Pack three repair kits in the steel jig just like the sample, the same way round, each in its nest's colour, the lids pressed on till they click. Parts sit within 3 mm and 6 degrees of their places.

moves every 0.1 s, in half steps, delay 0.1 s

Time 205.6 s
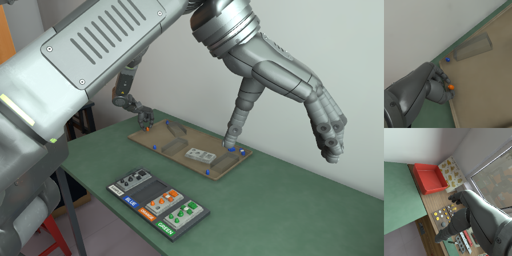C527 R524548333500600500599500487096t515488623i521606624m504606625r487607622l472604602e445537292 L439660573504600504433506426010t515471624i515436625m507457574r490459566l479461559e443551519

Lt500495500i500505500
Lt500495500i501505500
Lt500495500i501506500
Lt500498499i500503499
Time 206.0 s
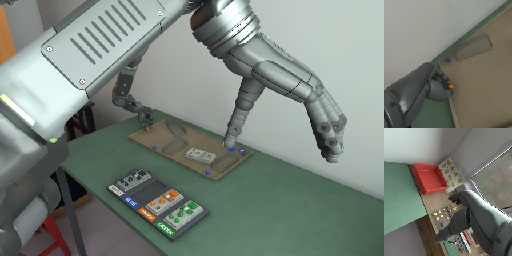C527 R524548333500600500599500487096t515488623i521606624m504606625r487607622l472604602e445537292 L439660573504600504433506426001t515465625i516441626m507457574r490459566l479461559e443551519

Lt501493497i501507497m500500498r500500499l500500499
Lt501489496i502511496m500500497r500500497l500500497
Lt501488496i502511496m500500497l501500497
Li502511496m500500497r500500497
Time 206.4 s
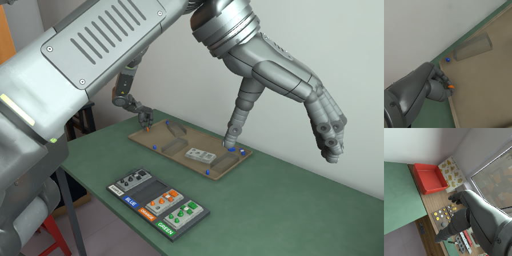C527 R524548333500600500599500487096t515488623i521606624m504606625r487607622l472604602e445537292 L439660573504600504433506426000t515465624i516443625m507457572r490459564l479461558e443551519

Lm500500497r500500497l501499498e511512496
Lm500500497l500500498e530526487
L500498500m500500497r500500497l500500498e541538481
Re502502502 Lm500500497l500500498e545544476
